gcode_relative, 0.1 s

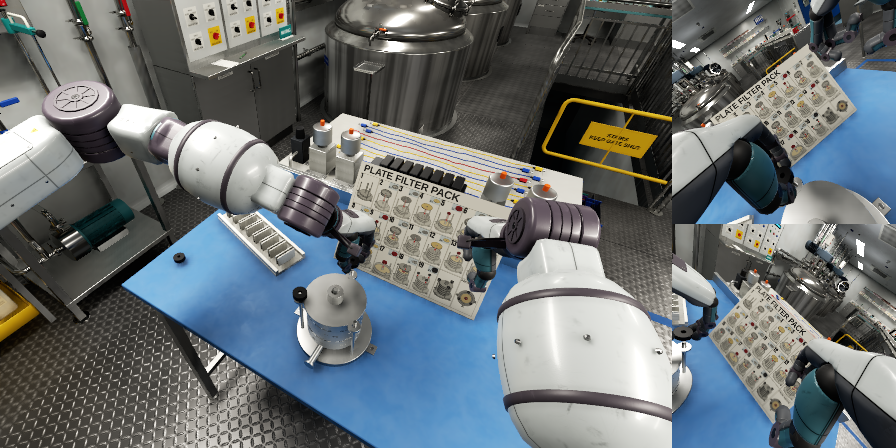R 757 -511 252, 0 -1 -100, 94 35 0, 20, tips 24 30 133, 25 86 135, 9 54 92. L 712 -274 191, 1 0 -100, -98 18 -1, 23, tips 22 -34 153, 30 -78 155, 6 -76 154. Base. Camera 243 -471 773, 65 34 -68, 48 -88 2

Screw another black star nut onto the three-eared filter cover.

T1 G91 G1 X0.0 Y0.0 Z0.0 A0.0 B0.0 C0.0 S20.6
T2 G91 G1 X0.0 Y0.0 Z0.0 A0.0 B0.0 C0.0 S8.1
